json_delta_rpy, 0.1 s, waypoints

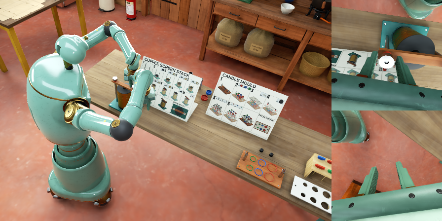R 412 -253 289, 0 0 -100, 100 -9 0, 40. L 437 -4 215, 2 0 -100, -55 83 -1, 40. Base. Camera 119 -1131 1290, 29 61 -74, 93 -37 7

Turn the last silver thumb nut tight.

{"right": {"position": {"x": -0.3, "y": 0.2, "z": 0.3}, "rotation": {"roll": 0.0, "pitch": -0.1, "yaw": 0.1}}, "left": {"position": {"x": -0.6, "y": -0.3, "z": -0.3}, "rotation": {"roll": -0.2, "pitch": 0.3, "yaw": 41.9}}, "base": {"forward": 0.2, "left": -0.1, "turn_left": 0.0}}
